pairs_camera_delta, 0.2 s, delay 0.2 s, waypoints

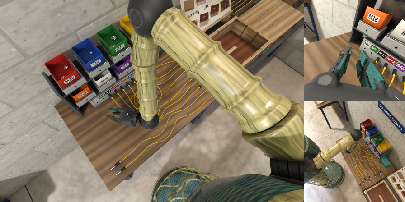R -205 73 934, -85 -6 53, 30 -87 38, 25. Camera 984, -2 -40 -92

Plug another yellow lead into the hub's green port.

position x=+6 y=+27 z=-12 rotation rx=-0.2 ry=-3.6 rz=-8.2
